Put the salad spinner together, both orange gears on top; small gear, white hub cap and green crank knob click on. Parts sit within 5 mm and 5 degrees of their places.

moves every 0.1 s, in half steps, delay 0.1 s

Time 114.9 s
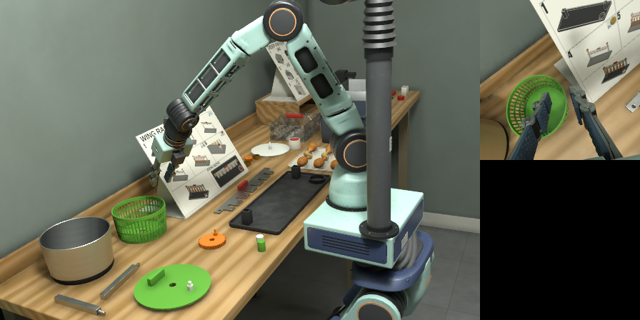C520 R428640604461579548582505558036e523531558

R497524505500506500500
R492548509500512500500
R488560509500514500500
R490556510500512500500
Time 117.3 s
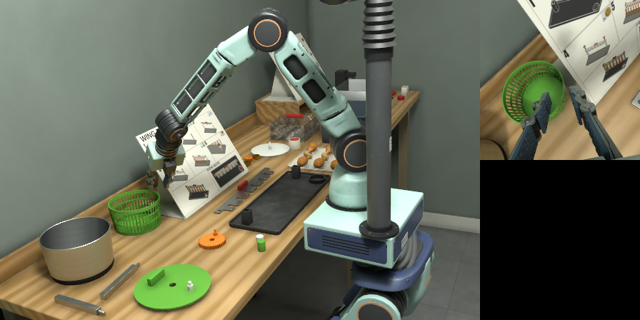C520 R425646607469578554590505544036e514536558

R483480502506528501500e469522478
R485474503508532502500
R488476500508528502500
R492484502504520500500
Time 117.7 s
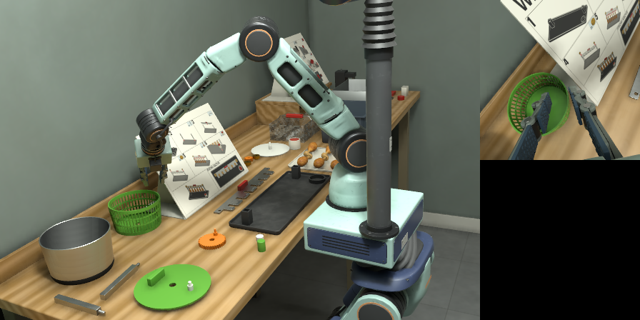C520 R422641607481575563597505524036e508540554

R496492502503510499500
hold
hold
hold
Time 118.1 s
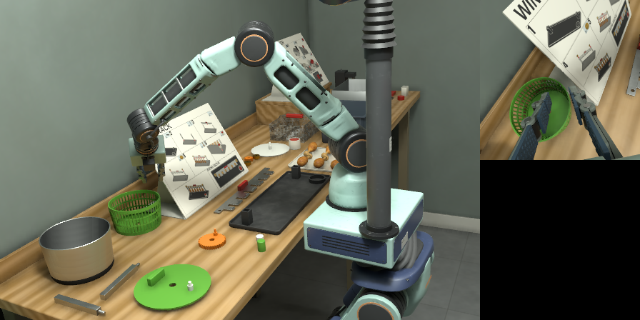C520 R421639607486574566598504517036e506542553

R502526513
R504552525
R505566531499500502500
R505562524
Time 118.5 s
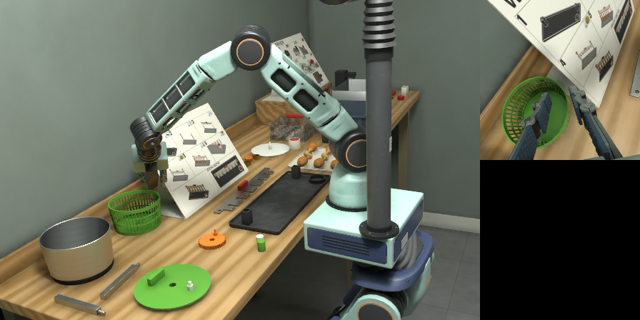C520 R421647611485574566598504517036e503544553

R504550514
R501536505
R501522503
R500506500
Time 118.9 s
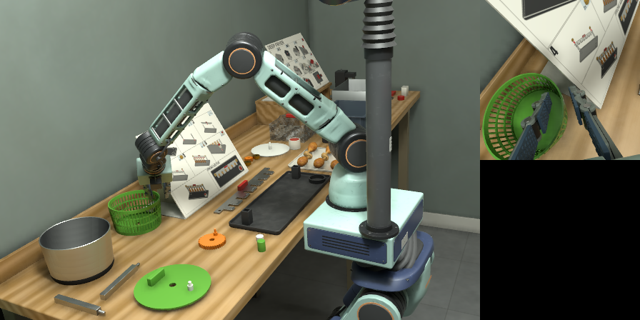C520 R422657614485574566598505517036e498549553

hold
hold
R500500500500500500464
hold
hold
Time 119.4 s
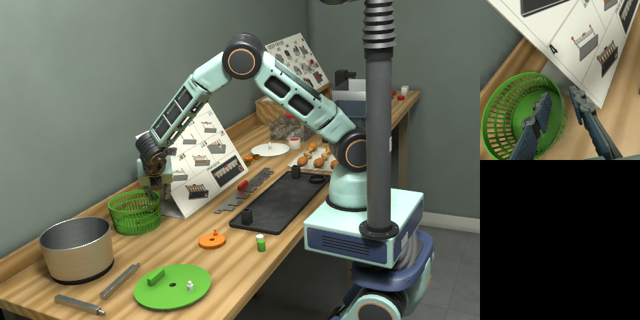C520 R422657614485574566598505517035e498549553

hold
hold
hold
hold
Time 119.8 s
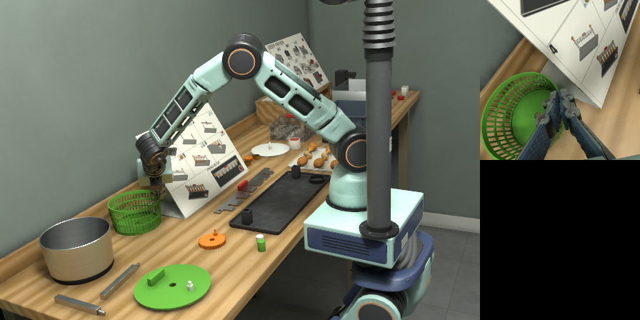C520 R422657614485574566598505517003e498549553

hold
R500496500
R500474500
R498448499500500500500
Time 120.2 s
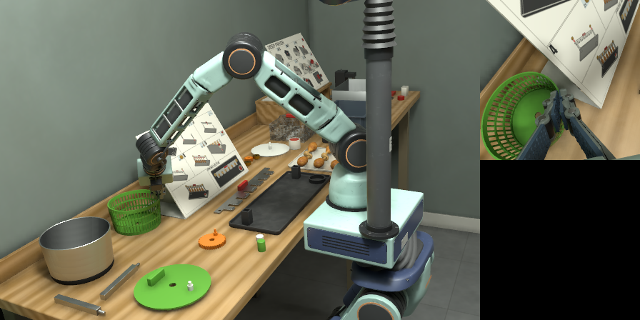C520 R422657614484574566598505517002e498549553

R496424495499498502500
R493408492502494501500
R488402484502488501500
R482406476500484500500
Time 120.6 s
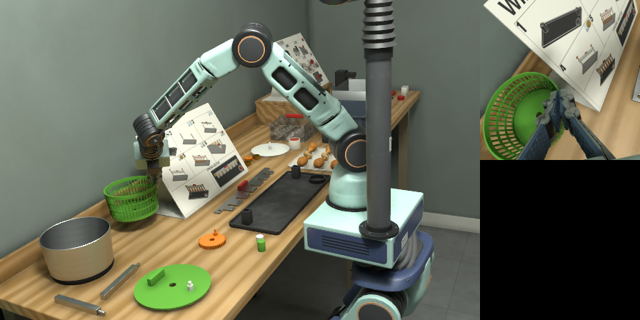C520 R421641613483574565598505520002e506542555

R477414464500480500500
R470422453500474500500
R464436442502468501500
R465454436502466501500
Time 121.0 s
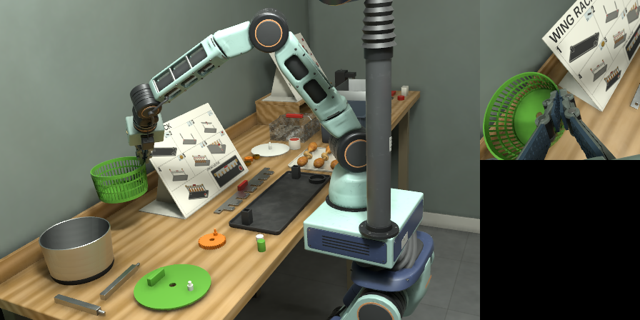C520 R416622605473574561593505535002e515535556

R464470431500466500500
R464482426500466500500
R464496422499466502500
R465506417499464502500
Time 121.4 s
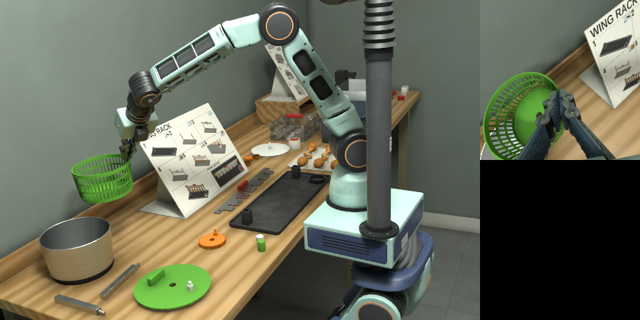C520 R409615590458574553581504558002e520533555

R466514416500466500500e499500486
R465522413500466500500
R464528410499466502500
R464530410499468502500
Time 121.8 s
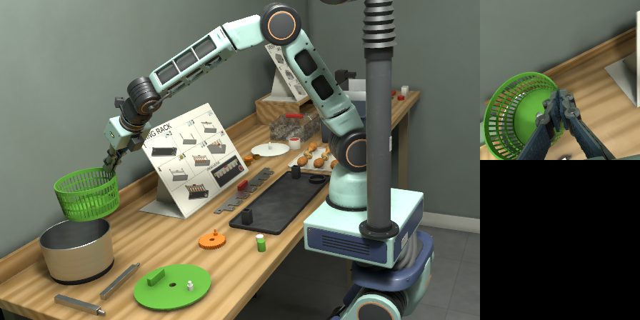C520 R401617571446574540563504577002e520533552

R464528410498468499500
R466524416498468499500
R473516431499472502500
R481508450499480502500
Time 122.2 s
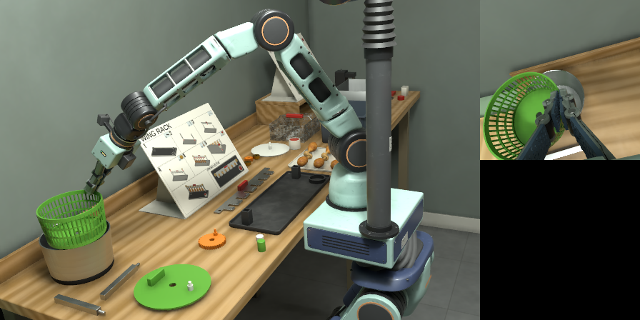C520 R393624552438574526543504590002e515536551

R489500471
hold
hold
hold
